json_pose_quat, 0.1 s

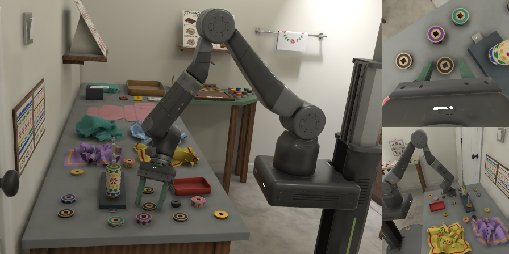R 552 143 17, 19 51 -84, 94 -35 0, 62. Base. Camera 530 1231 592, -8 -96 -28, -100 6 8
{"arm": {"position": [0.552, 0.143, 0.017], "rotation": [0.162, -0.787, -0.548, -0.232], "gripper": 0.062}, "base": [0.000, 0.000, 0.000]}

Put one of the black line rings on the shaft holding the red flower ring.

{"arm": {"gripper": 0.033}}
